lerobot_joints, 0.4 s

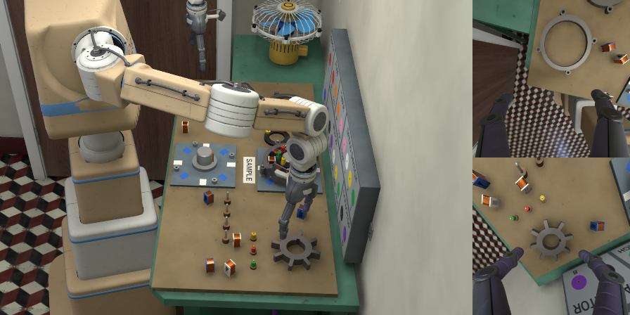R joints 98 47 -124 77 -63 12 80, 421 -437 945, -1 0 -100, 76 65 -1, 91, tips 0 -54 146, 0 54 146. L joints 108 37 -123 119 -64 2 -102, 336 269 986, 0 0 -100, 0 -100 0, 126, tips 0 75 146, 0 -74 147. Torso joints 607. Base. Camera -11 -1385 2049, 21 72 -66, 97 -26 3
{"right_j1.pos": 98.1, "right_j2.pos": 46.9, "right_j3.pos": -124.4, "right_j4.pos": 77.0, "right_j5.pos": -63.5, "right_j6.pos": 11.7, "right_j7.pos": 80.4, "right_grip.pos": 72, "right_thumb_x.pos": 0.0, "right_thumb_y.pos": -53.9, "right_thumb_z.pos": 146.0, "right_index_x.pos": 0.0, "right_index_y.pos": 53.6, "right_index_z.pos": 146.5, "left_j1.pos": 107.6, "left_j2.pos": 37.3, "left_j3.pos": -123.0, "left_j4.pos": 118.6, "left_j5.pos": -63.9, "left_j6.pos": 1.5, "left_j7.pos": -102.3, "left_grip.pos": 100, "left_thumb_x.pos": 0.0, "left_thumb_y.pos": 74.6, "left_thumb_z.pos": 146.0, "left_index_x.pos": 0.0, "left_index_y.pos": -74.0, "left_index_z.pos": 146.6, "t1.pos": 607.1, "forward.pos": 0.0, "left.pos": 0.0, "turn_left.pos": 0.0}

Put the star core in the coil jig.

{"right_j1.pos": 87.4, "right_j2.pos": 44.4, "right_j3.pos": -123.4, "right_j4.pos": 67.4, "right_j5.pos": -55.7, "right_j6.pos": 10.7, "right_j7.pos": 81.4, "right_grip.pos": 72, "right_thumb_x.pos": 0.0, "right_thumb_y.pos": -54.1, "right_thumb_z.pos": 146.0, "right_index_x.pos": 0.0, "right_index_y.pos": 53.6, "right_index_z.pos": 146.4, "left_j1.pos": 107.8, "left_j2.pos": 37.2, "left_j3.pos": -122.9, "left_j4.pos": 118.7, "left_j5.pos": -63.9, "left_j6.pos": 1.6, "left_j7.pos": -102.2, "left_grip.pos": 100, "left_thumb_x.pos": 0.0, "left_thumb_y.pos": 74.6, "left_thumb_z.pos": 146.0, "left_index_x.pos": 0.0, "left_index_y.pos": -74.0, "left_index_z.pos": 146.6, "t1.pos": 607.0, "forward.pos": 0.0, "left.pos": 0.0, "turn_left.pos": 0.0}
